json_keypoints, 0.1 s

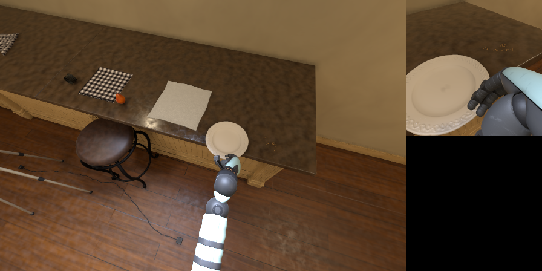R 548 -39 227, 40 45 -80, 54 -82 -19, 43, tips 15 16 125, 23 74 125, 5 74 125, -13 75 122, -34 77 109. Base. Head 9 62. Camera 264 10 979, 47 7 -88, 15 -99 0
{"arm": {"points": [499.6, -93.3, 322.4, 530.7, -13.6, 232.6, 564.7, -64.8, 220.8], "thumb": [15.1, 16.2, 124.6], "index": [22.9, 73.8, 125.5], "middle": [5.0, 73.7, 125.3], "ring": [-13.3, 75.5, 121.8], "little": [-34.3, 76.7, 109.5]}, "base": [0.0, 0.0, 0.000], "head": [0.152, 1.080]}

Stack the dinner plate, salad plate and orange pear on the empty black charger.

{"arm": {"points": [474.2, -97.3, 302.1, 535.6, -16.3, 232.9, 551.8, -63.3, 213.1], "thumb": [15.1, 21.2, 124.6], "index": [22.9, 68.8, 125.5], "middle": [5.0, 69.7, 125.3], "ring": [-13.3, 70.5, 121.8], "little": [-33.3, 72.7, 109.4]}, "base": [-0.1, 0.0, 0.000], "head": [0.154, 1.079]}
